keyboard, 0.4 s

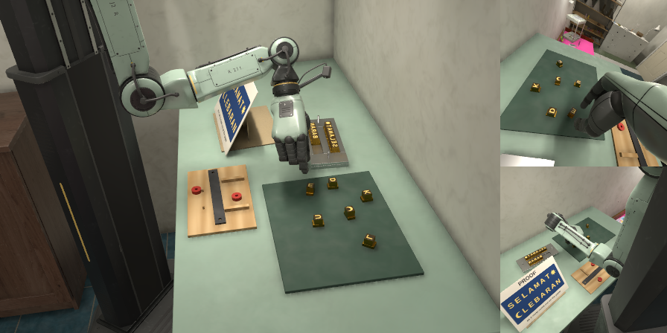R 79 670 988, 18 98 -1, -19 3 -98, 14, tips 19 33 148, 21 79 150, 8 52 89, -14 48 80. Base. Camera 757, -5 56 83, 100 8 0

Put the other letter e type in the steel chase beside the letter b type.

> a4 f17 s15 e7
